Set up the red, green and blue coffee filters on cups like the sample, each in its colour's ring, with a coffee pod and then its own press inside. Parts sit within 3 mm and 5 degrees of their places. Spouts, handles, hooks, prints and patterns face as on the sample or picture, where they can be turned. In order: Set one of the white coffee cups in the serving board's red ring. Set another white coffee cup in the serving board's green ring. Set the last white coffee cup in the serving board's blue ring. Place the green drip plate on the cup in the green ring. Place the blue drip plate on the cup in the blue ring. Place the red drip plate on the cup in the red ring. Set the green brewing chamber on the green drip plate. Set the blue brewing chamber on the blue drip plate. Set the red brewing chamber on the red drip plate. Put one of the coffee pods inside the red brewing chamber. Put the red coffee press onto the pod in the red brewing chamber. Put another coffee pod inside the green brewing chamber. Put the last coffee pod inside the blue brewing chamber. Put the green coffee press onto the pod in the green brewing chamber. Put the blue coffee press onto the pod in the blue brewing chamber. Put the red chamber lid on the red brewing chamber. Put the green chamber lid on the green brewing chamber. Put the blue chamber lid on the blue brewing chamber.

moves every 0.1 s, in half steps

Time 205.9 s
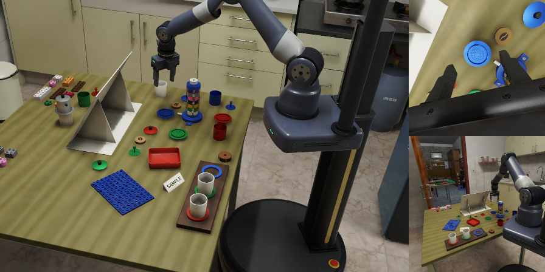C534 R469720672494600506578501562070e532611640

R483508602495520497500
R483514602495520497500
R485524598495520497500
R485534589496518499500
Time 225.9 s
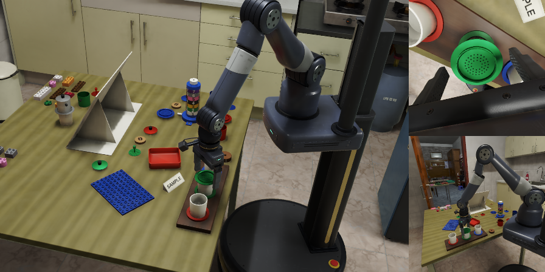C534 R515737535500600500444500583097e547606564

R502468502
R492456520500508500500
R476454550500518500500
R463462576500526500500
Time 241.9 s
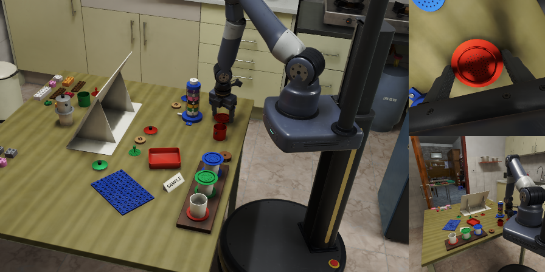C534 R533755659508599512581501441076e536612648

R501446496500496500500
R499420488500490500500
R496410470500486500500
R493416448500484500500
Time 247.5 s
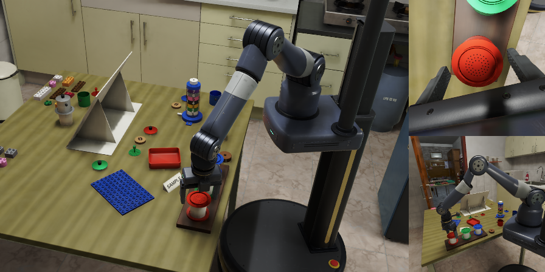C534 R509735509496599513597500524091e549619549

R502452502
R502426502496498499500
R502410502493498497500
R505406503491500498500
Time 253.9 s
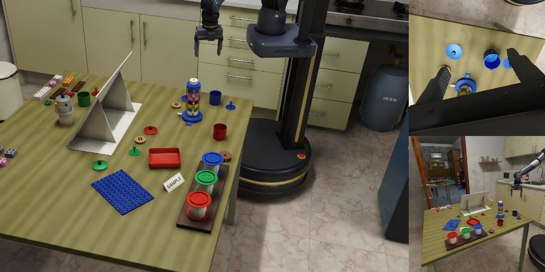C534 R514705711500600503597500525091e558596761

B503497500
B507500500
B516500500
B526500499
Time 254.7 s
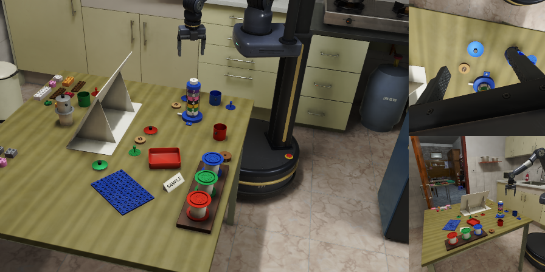C534 R494705708499600503597500525091e537596759

B559500498
B563500498
B565499498
B568499498
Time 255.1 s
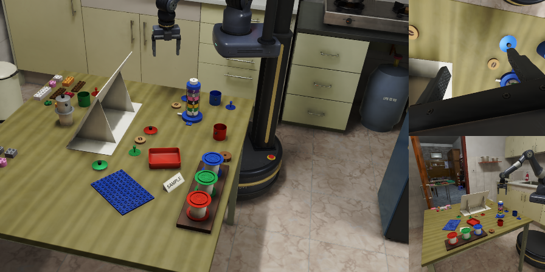C534 R469705705499600503597500524091e510596755

B569500498
B568500498
B566499498
B564499499
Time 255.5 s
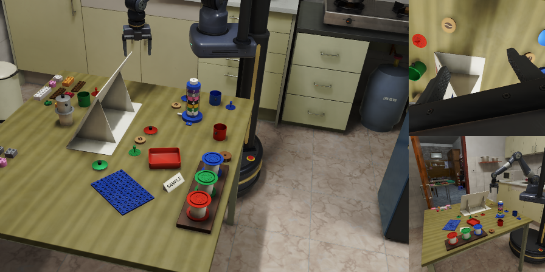C534 R435705701499600503597500524091e479596751

B559500499
B555500498
B548499498
B542499499
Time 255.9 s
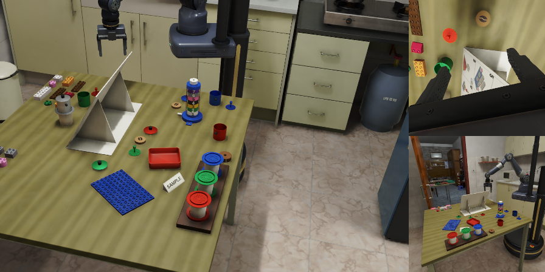C534 R413705698500600503597500523091e455596748

B534500499
B526500499
B518500500
B509500500
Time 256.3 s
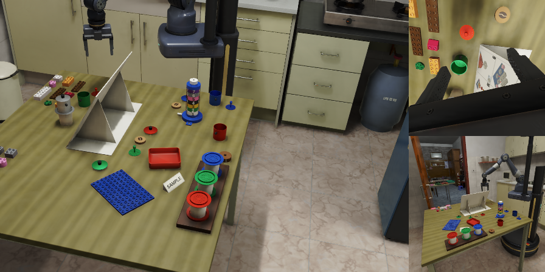C534 R398705697500600503597500523091e443596746

hold
hold
hold
hold
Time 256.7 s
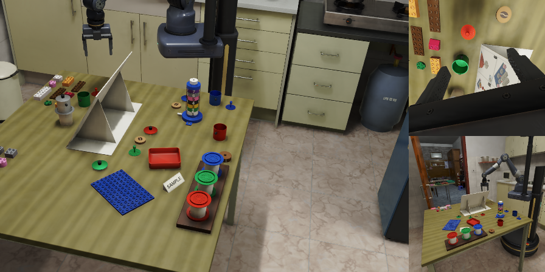C534 R398705697499600503597500523091e442596746

R491492488500500500482
R479488472
R462492449498500500500
R451500433
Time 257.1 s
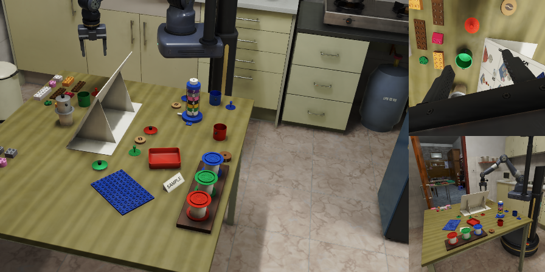C534 R393703690499600503597500523073e440600743

R450518431498500498500
R456542440
R471570461496500501500
R486590481
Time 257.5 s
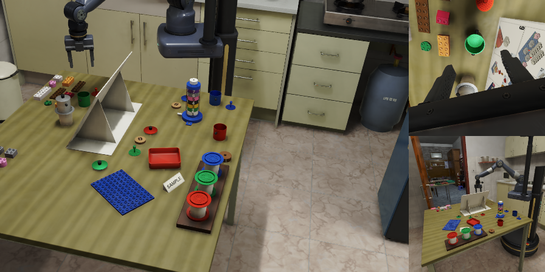C534 R383713677500600501597499523073e432615733

R494596493
R500594498498500500500
R500572500
R500548502496500501500
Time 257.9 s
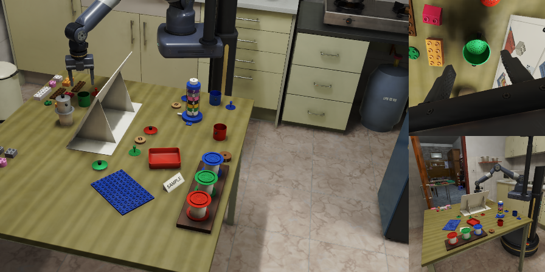C534 R382731676500600501597499523073e427626728

R502524502
R502506502
R502498502500500500500
hold
R500498502
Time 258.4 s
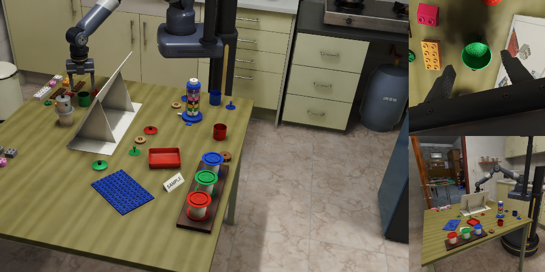C534 R382736676500600499597500523073e427628728

R500506502500494500500
R500514502500488500500
R500520500500484500500
R502524500500482500500
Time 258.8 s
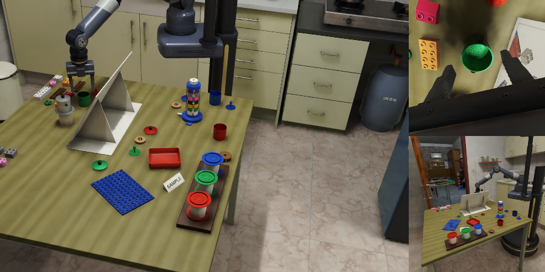C534 R382739675500600500595500530073e426630727

R502528502500484500500
R500530502498486500500
R500528502
R502522502
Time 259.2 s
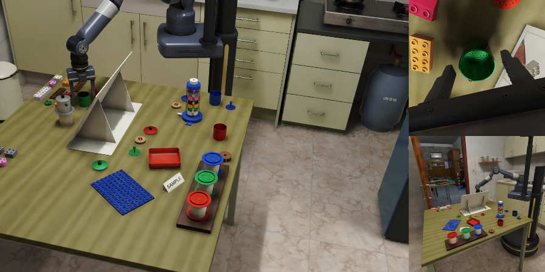C534 R382745675500600499592500539073e425634726

R502512502
hold
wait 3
R500498502500500500477
hold
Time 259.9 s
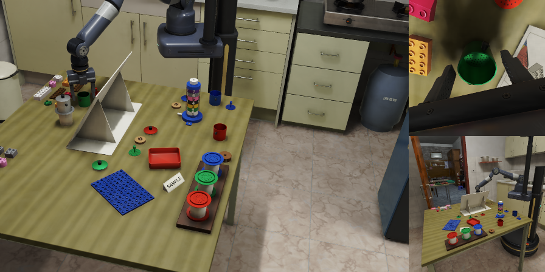C534 R382747675500600499592500539073e425636726

hold
hold
hold
hold
hold
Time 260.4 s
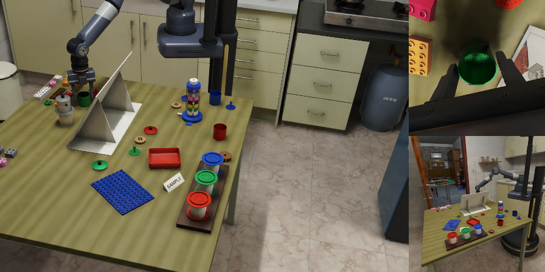C534 R382747675500600499592500539055e425636726

hold
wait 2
R502494502500500500497
R502478502
R500458502500498502500
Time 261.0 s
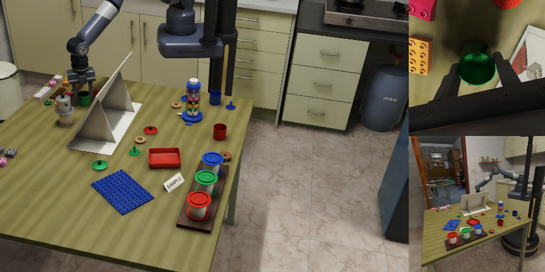C534 R382745675500600499592500539053e425634726

R501432504500494502500
R503408503500490500500
R505398503500488500500
R505394505500486500500
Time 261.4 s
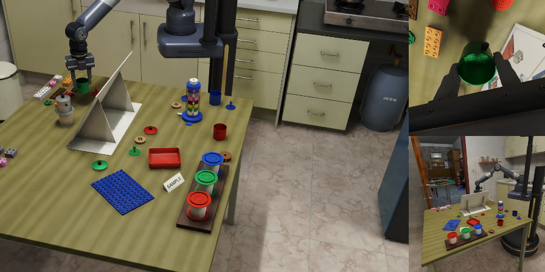C534 R382727675500600499589501545052e428623730

R508396510500486500500
R512398516500488500500
R526418533500488500500
R542442550500486498500
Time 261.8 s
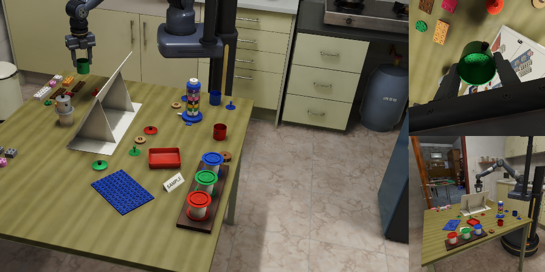C534 R386707679499600499584501554052e434609737

R555468566502486498500
R559490571502488500500
R547504557500490500500
R531510538500494500500
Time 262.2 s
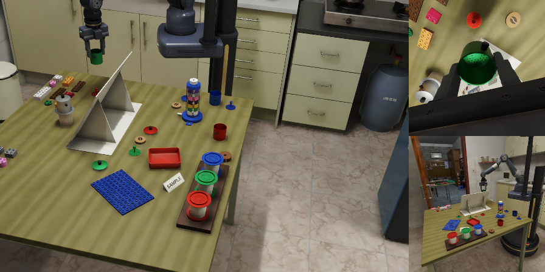C534 R396703692500600500579500561052e442597746

R514508519
R504500507
hold
hold
hold
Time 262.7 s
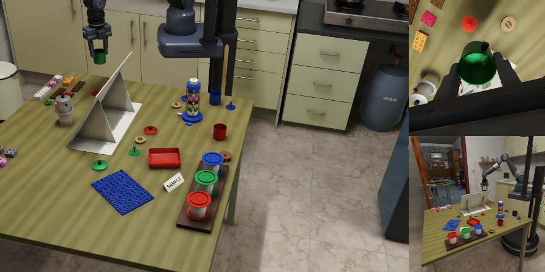C534 R398705695500600500578500563052e443596747

B495500499
B487499496
B478498493
R505496503 B470498491
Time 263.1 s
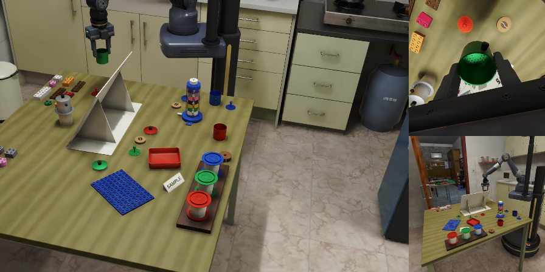C534 R402705697500600500579500562052e447596748

B462497489
B455497486
B448497484
B443496483
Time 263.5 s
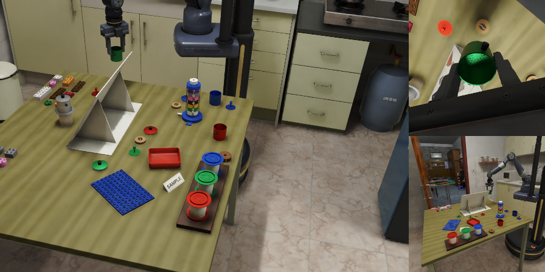C534 R417705705500600500581500558052e464596754

B438496482
B436496481
B433496479
B431496479
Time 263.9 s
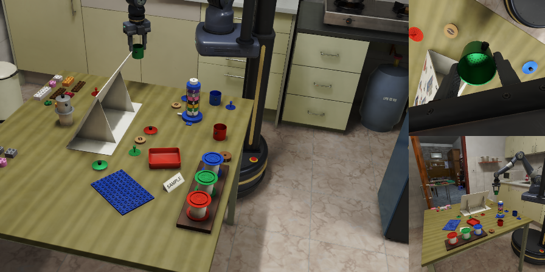C534 R440705715500600500585500553052e490596761

B432496480
B433495480
B436496480
B439496481
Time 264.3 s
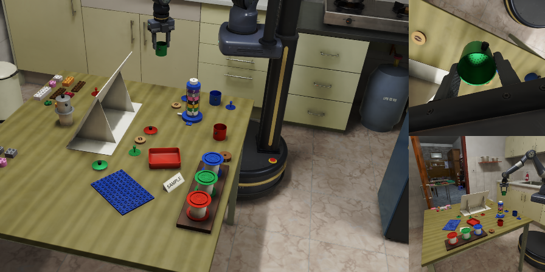C534 R465705725500600500588500548052e517596768

B443496483
B449496485
B456497487
B464498489
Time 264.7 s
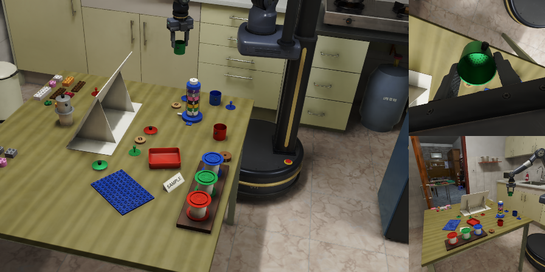C534 R485705731500600500590500544052e539596771

B472498491
B480499494
B488499497
B495501499
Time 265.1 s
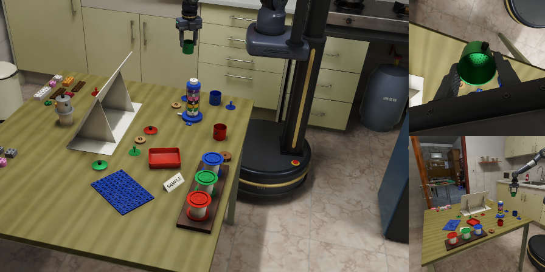C534 R493705733500600500591500542052e548596772

B495505500
B489512500
B481519500
B475525499
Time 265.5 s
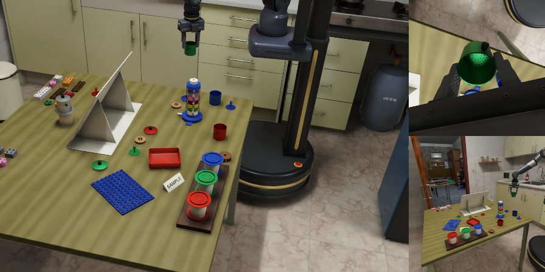C534 R496705728500600500591500542052e552596767

B469531499
B464536500
B460541500
B457544500
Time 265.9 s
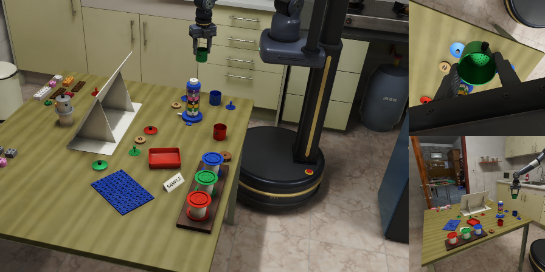C534 R508705713500600500591500542052e566596750

B455546500
B453547500
B452548499
B453548499
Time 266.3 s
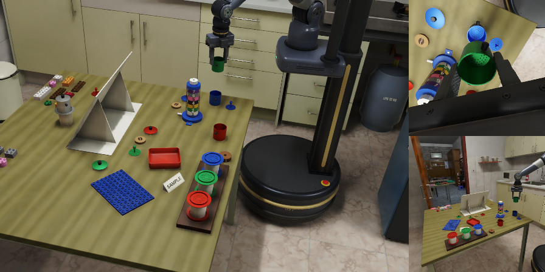C534 R529705688500600500591500542052e584596727

B455546500
B458543500
B462539500
B466534500
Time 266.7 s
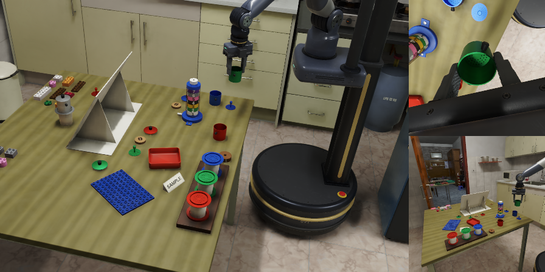C534 R545705667500600500591500542052e600596706

B471529500
B477523499
B484517499
B490510500
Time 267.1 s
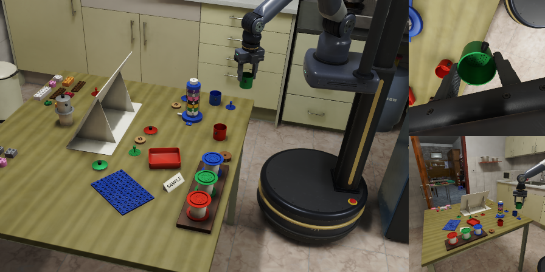C534 R555705655500600500591500542052e610596695

B496505501
B500506500
B502514499
B503525499
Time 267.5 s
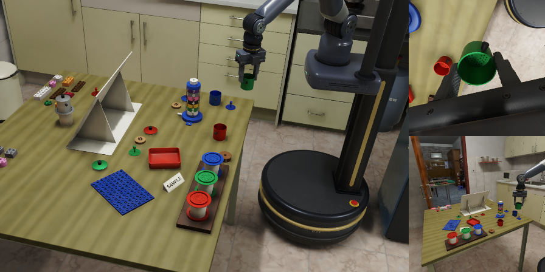C534 R555705652500600500591500541052e610596691

B504534500
B505542500
B505549500
B505555499
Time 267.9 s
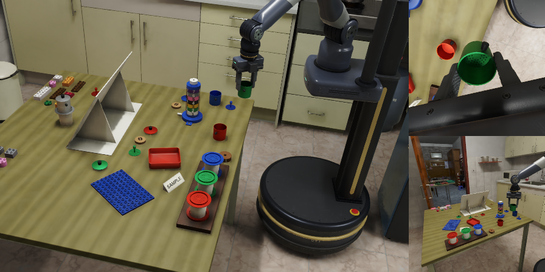C534 R551705634500600500591500542052e606596673

B506560499
B507563499
B508566499
B507568499
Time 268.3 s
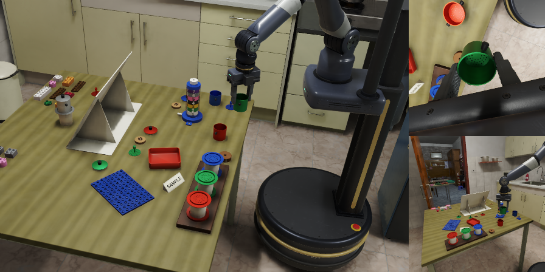C534 R544705608500600500591500541052e600596646

B507568499
B507565499
B507562499
B506559500
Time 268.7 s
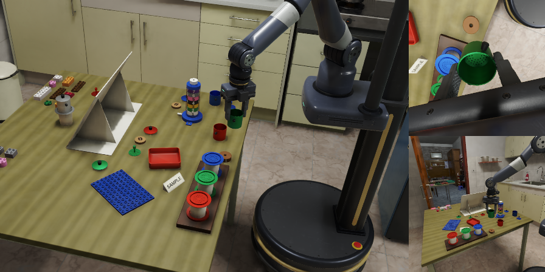C534 R539705583500600500591500541052e593596618

B505552500
B505546499
B504539499
B503531500
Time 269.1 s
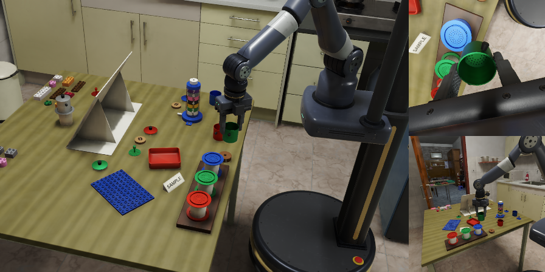C534 R533705559500600500591500541052e589596598

B503522500
B502512500
hold
hold
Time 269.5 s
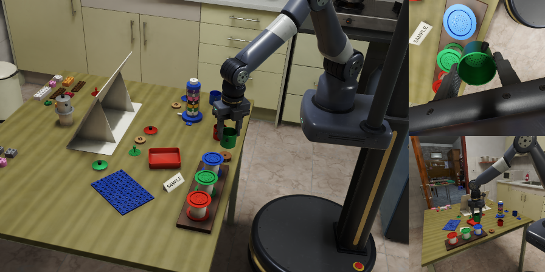C534 R532705553500600500591500541052e587596591

hold
hold
R492494490
R479488478
